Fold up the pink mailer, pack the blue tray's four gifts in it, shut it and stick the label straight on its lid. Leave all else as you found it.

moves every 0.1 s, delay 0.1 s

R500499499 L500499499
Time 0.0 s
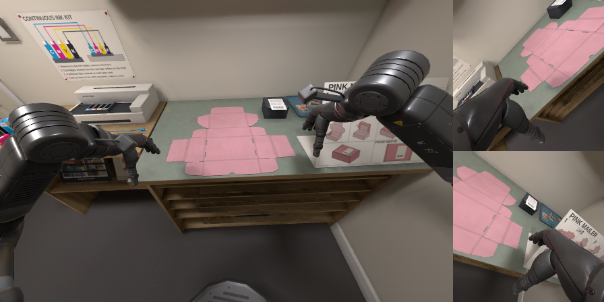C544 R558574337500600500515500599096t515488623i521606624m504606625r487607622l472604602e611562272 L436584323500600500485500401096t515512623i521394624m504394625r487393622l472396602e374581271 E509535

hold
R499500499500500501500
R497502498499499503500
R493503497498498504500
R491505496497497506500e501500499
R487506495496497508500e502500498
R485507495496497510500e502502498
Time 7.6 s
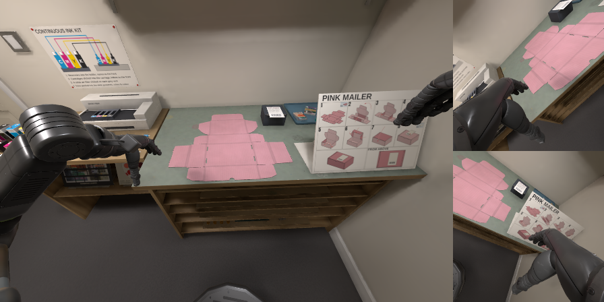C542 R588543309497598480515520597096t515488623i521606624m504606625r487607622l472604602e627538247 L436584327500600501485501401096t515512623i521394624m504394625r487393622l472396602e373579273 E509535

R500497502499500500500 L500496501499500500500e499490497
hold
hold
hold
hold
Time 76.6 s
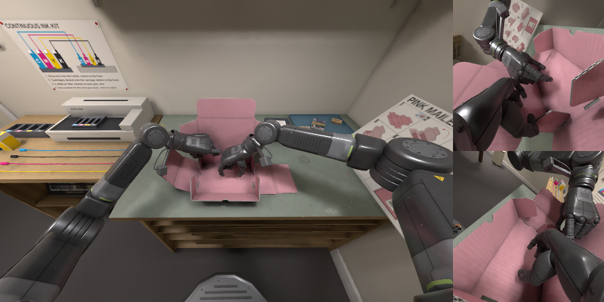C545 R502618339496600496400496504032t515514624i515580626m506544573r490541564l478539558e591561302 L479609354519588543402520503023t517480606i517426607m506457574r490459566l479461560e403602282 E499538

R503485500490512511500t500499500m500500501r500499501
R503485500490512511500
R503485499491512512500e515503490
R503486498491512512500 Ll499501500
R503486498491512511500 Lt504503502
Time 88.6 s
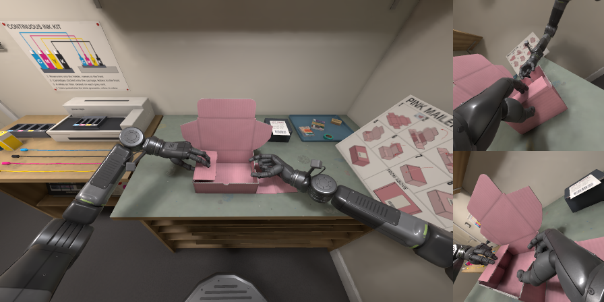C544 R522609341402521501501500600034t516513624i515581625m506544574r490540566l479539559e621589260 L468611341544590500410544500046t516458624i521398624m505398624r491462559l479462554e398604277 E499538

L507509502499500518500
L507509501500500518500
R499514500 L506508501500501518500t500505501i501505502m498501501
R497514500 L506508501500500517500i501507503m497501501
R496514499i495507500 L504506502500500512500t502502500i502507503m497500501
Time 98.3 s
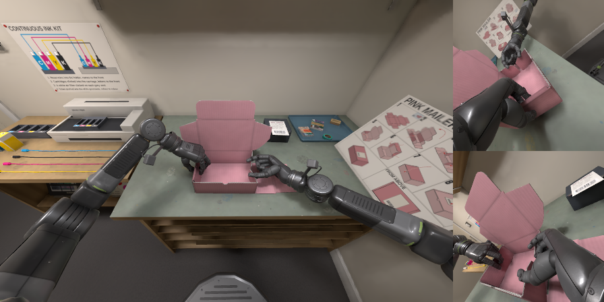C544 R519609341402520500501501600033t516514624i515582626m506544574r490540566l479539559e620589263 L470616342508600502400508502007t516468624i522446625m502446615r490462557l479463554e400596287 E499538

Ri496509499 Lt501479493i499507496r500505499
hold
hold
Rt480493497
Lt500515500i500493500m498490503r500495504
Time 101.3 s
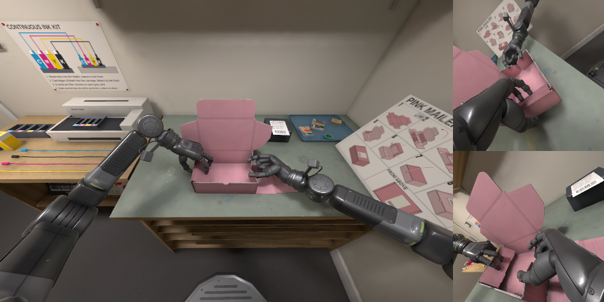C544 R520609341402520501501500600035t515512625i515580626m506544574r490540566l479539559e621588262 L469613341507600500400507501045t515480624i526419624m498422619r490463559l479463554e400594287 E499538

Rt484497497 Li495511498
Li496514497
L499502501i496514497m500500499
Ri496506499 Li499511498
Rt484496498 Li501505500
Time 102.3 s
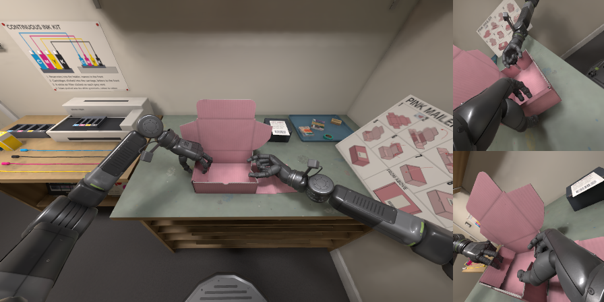C544 R520609340402520501501500600034t515513624i515580625m506544574r490540566l479539559e621589262 L469614341507600500400507501038t515476625i522424623m501421621r490462559l479463554e400594287 E499538

Li494491498m502496503
Ri495508500 Li494490498m501496503
Lt499495499i498491499m500496503
Rt485496498 Lt500491497i502496500m500497502
Ri495507499 Lt500489496m501499500
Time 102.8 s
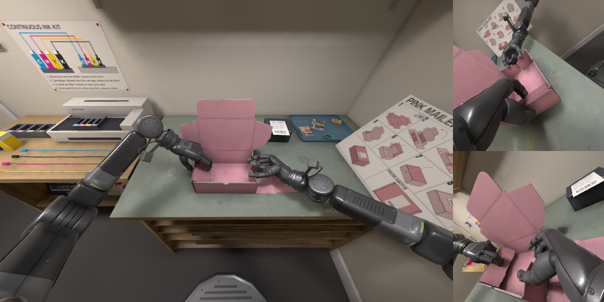C544 R520609340402520501501500600034t515513624i515581626m506544574r490540566l479539559e621589262 L469614341507600500400507501038t515464625i516411621m503413625r490462559l479463554e400594287 E499538

Lm501501500
Lt501491496i501501500m501503499
Lm501504499
Lm501505499
Lt502493497
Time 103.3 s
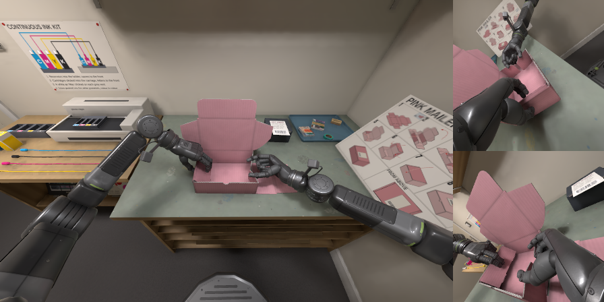C544 R520609340402520501501500600035t515512624i515581626m506544574r490540566l479539559e621589261 L469614341507600500400507501033t515460622i518411621m504413625r490462559l479463554e400594286 E499538

Ri496507499 Lm500503500
Lt503494497m499501501
Rt486496498
L503501501
L503504501
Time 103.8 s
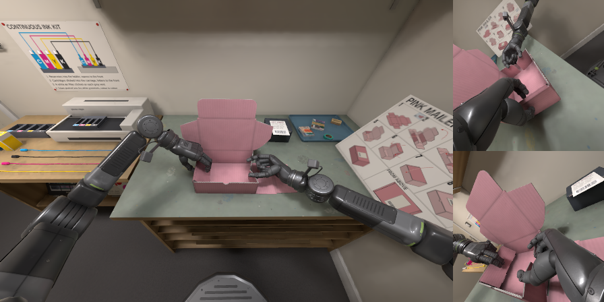C544 R520609340402520501501500600035t515512624i515581626m506544574r490540566l479539559e621589261 L469614341507600500400507501032t516460622i519411621m504415626r490462559l479463554e400594286 E499538

Ri495506498 L504509500
L504514500t498503503m500497500
L503517500t498502503m500495499
L502517500t497499502m500497500
L500514500498500501500t498494500m501500500
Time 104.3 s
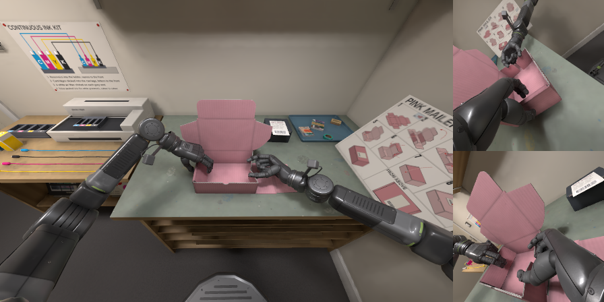C544 R520609341402520501501500600034t516513624i515581625m506544574r490540566l479539559e620589262 L469616342508600502400508501039t515466625i519411621m504412625r490462557l479463554e400596286 E499538

Ri495506500 Lt499490498m500502500r500501504
L499509500t499489496r500501506
L500502500e497497501
Ri495506499 L501499500
L501499500t502500500r500499499
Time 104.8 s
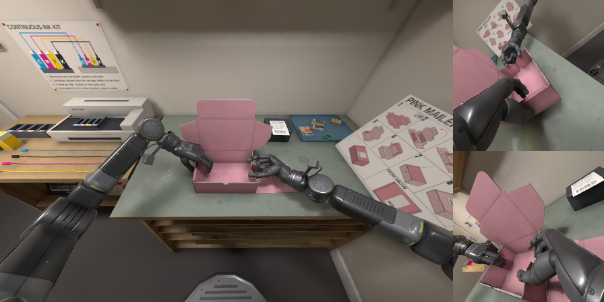C544 R520609341402520501501500600034t516513624i515580626m506544574r490540566l479539559e621589262 L469615341507600501400507501036t513463625i519411621m504413625r490463560l479463554e400595286 E499538

Lt503501499r500498497
Lt505502499r499498496
Lt505502499r499498496
Ri495508499 Lt504498498r499500499
L501501501t502492497m501500501r500501501
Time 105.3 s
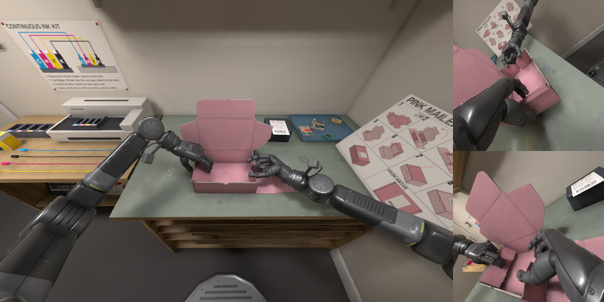C544 R520609340402520501501500600034t516512624i515580625m506544574r490540566l479539559e621588261 L469615340507600500400507501039t518467624i519411621m504413625r490461556l479463554e399594286 E499538

Lt499486495r500501502
Lt498481494
Rt486497499 Lt496477492r500501502
Lt496474491i503507503m500504499r500502503
Ri495508499 Lt495474490m499512500r501502502
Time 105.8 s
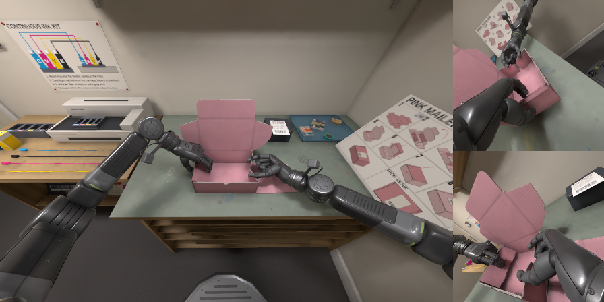C544 R520609340402520501501500600035t516512625i515581626m506544574r490540566l479539559e621589262 L469615340507600500400507501036t516462623i519411621m505412626r490462559l479463554e399594286 E499538

Lt495473489i504507503m498508502r501503501
Lt495475489i502515498m499515497r501502498
Lt495480491i501515498m500515496r500502496
L503503503499499499500t495485493i500515497m500515496r499500494
Rt486497498 Lt497491496i499514496m501514494r498499494
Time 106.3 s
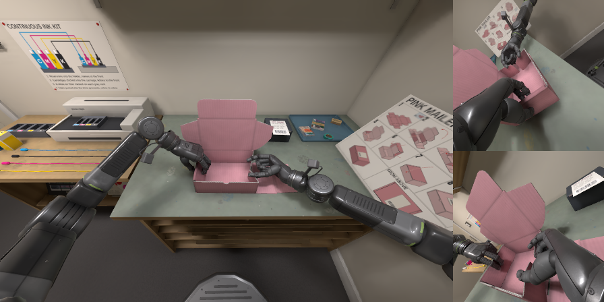C544 R520609340402520501501500600035t516513625i515582626m506544574r490540566l479539559e621589262 L469615340506600500400506501015t513460624i523430623m503430624r491464559l479463554e399594286 E499538

Ri495506499 Lt499495497i499514495m501514494r498498496
L502502503t500497497i498514494m501513493r498497498
hold
Rt486496498i495506499 Lt503501501i499513493m501512492r501501503
Rt486496497 Lt504499502i499513493m501512492
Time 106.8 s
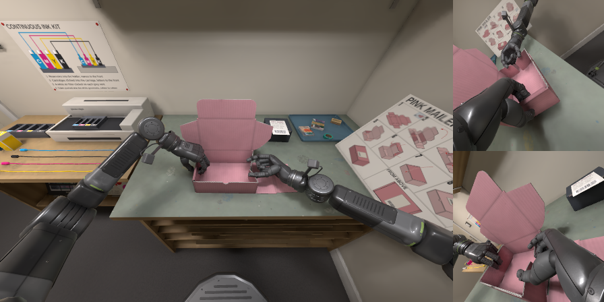C544 R520609340402520501501500600034t516513625i515581626m506544574r490540566l479539559e620589262 L469615340507600500400507501006t513464623i521444618m504444618r489461555l478462554e399594286 E499538

Ri495506498 Lt505497502m501512492r501501503
Rt486495498 Lt505492501m500512491r500500503
Lt504487499r500499504
Lt502483496m499511491r500499505
Rt486494498 L496502502
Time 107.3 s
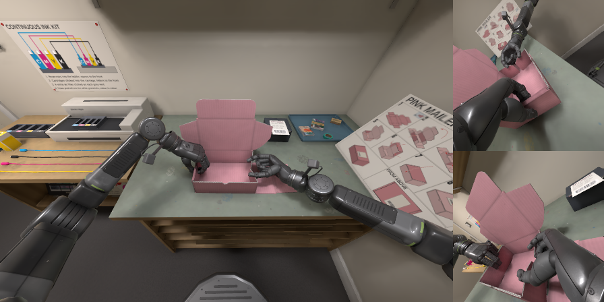C544 R520609340402520501501500600033t516513624i515579625m506544574r490540566l479539559e620589261 L470615340507600500400507501005t517468627i521448617m506448616r490462559l479463554e399594286 E499538

L496507502
Ri495508499 L496512502t496499497r499501498
Rt485494499i495508500 L496517502t493504497r499501497
Rt485493499i495508500 L495520502t491504496r499502497
Ri495508500 Lt493495493r500503500
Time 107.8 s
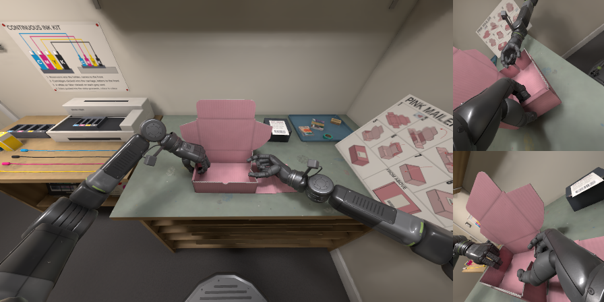C544 R519609341402520501501500600033t516514624i515581625m506544574r490540566l479539559e620589262 L471617341508600501400508501007t513473625i521451614m505451613r490462555l479463554e399595286 E499538

Lt499483493r500503504
Lt504478494r501501508
hold
Lt508480496r501501508
Lt510482495r500501508
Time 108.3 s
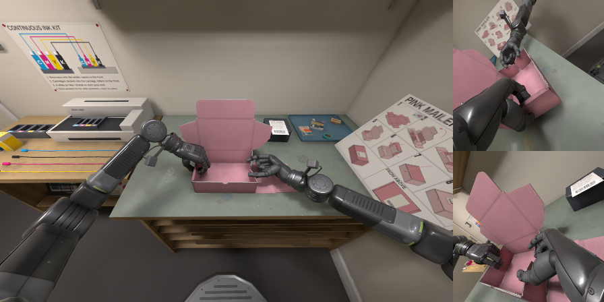C544 R519609341402520501501500600035t516513625i515581626m506544574r490540566l479539559e620589262 L470617341507600502400507502005t510471623i521451614m505451613r490461555l479463554e399595287 E499538

Rt485494498 Lt511483495r500500508
Lt511497499i500497503m500497504
Ri495506498 L493516501t511518500i500490503m501489505r499500508
Lt510521500i499487505m501488506r499500508
Ri496506498 Lt500519500i498486505m501488505r498501507
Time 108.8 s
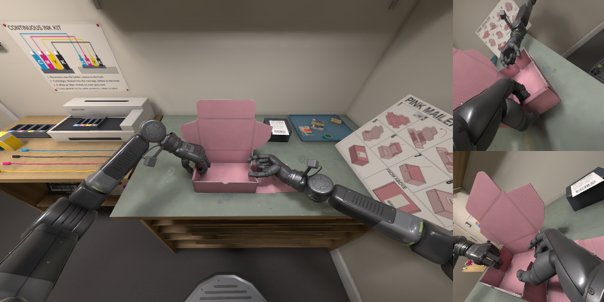C544 R520609341402520501501500600034t516513625i515581625m506544574r490540566l479539559e620589263 L470617341508600503400508502019t522478624i521444617m506444618r490461557l479463554e399595287 E499538

Ri496507499 Lt493503500i500487503m500489503
Rt485494497 Lt491494500i501489501m500490501r499502505
Ri496508499 Lt493491500i501490500m500490500r501503504
Li501494500m500493500r502503503
Lr503503502
